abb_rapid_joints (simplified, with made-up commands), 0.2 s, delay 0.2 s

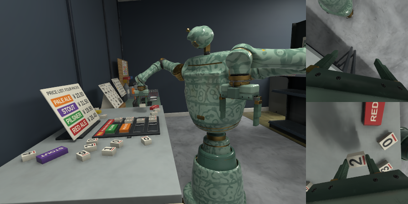R joints 52 114 -63 125 116 -78 -13, 282 -502 921, -1 -1 -100, -76 65 0, 49. L joints 116 80 -99 119 135 -116 77, 401 387 1003, 1 -1 -100, 0 100 -1, 110. Torso joints 285. Base. Camera 968 714 1188, -54 -83 -18, -83 55 -7
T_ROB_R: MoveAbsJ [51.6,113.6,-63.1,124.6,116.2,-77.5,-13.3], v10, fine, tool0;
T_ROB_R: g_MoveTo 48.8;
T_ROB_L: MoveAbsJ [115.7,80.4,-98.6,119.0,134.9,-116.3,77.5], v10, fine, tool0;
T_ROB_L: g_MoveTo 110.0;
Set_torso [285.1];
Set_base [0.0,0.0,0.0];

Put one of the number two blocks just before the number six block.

T_ROB_R: MoveAbsJ [48.4,93.4,-45.0,128.6,119.6,-100.8,15.5], v500, fine, tool0;
T_ROB_R: g_MoveTo 35.0;
T_ROB_L: MoveAbsJ [115.8,80.4,-98.5,119.0,135.0,-116.4,77.5], v10, fine, tool0;
